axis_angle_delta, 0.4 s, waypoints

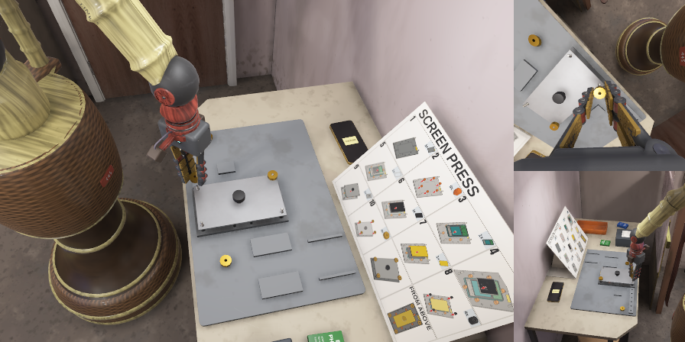R 479 -20 100, 0 0 -100, -96 28 0, 23. Base. Camera 716 -440 779, -12 56 -82, 97 24 2

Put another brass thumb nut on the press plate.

position: 0.0 0.0 -0.9; rotation: 0.32 0.02 -0.95 0.2; gripper: 1.3
base: 0.0 0.0 0.0
